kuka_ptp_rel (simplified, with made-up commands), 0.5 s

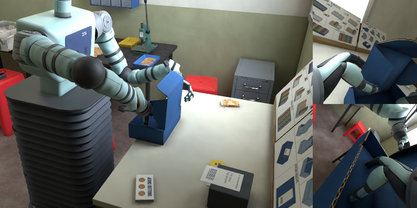R joints 93 43 -112 109 39 -24 53, 437 -21 792, 17 -1 -99, 23 97 3, 81, tips 13 -11 103, 18 90 104, 3 90 105. L joints 21 15 -3 105 81 -65 52, 515 85 903, -1 -94 -34, -100 1 -1, 55, tips 13 1 104, 17 -66 105, 4 -66 105. Torso joints 221. Base. Camera 802 -1000 1462, -30 83 -47, 94 35 2

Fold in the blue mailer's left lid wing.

R: GRIP(73.6)
R: SET_thumb({thumb_x 1.0, thumb_y 0.6, thumb_z 0.1})
L: PTP_REL {A1 -0.15, A2 -0.11, A3 -0.09, A4 0.10, A5 -0.15, A6 0.08, A7 -0.04}
L: GRIP(40.8)
L: SET_thumb({thumb_x -1.9, thumb_y 1.5, thumb_z -0.2})
L: SET_index({index_x 0.0, index_y 12.6, index_z 0.0})
L: SET_middle({middle_x 0.0, middle_y 12.6, middle_z -0.1})
